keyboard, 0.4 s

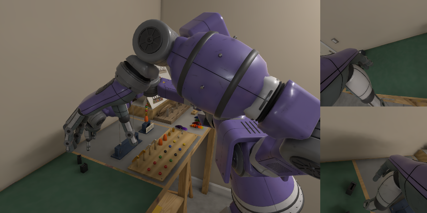R -331 602 961, -14 99 -5, -30 1 95, 32, tips 15 14 125, 15 79 125, 7 43 74, -10 40 66. L -107 248 411, 0 100 0, 100 0 4, 96, tips 15 12 123, 21 -106 124, 4 -106 125, -13 -107 122. Base. Camera 711, 1 38 92, 100 -3 0

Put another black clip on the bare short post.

R> a38 f33 w4 q2 j1
